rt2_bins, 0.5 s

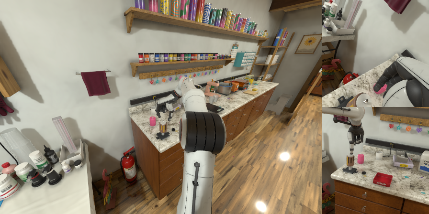R 616 -212 173, -1 0 -100, 84 54 -1, 38, tips 21 25 177, 21 107 178, 9 61 105, -14 57 93, -30 56 84. Base. Camera 23 114 599, 80 -40 -45, -45 -89 0

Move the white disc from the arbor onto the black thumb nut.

0 127 134 123 128 128 128 190 128 131 128 128 126 128 128 128 128 128 128 128 128 128 128 128 128 128
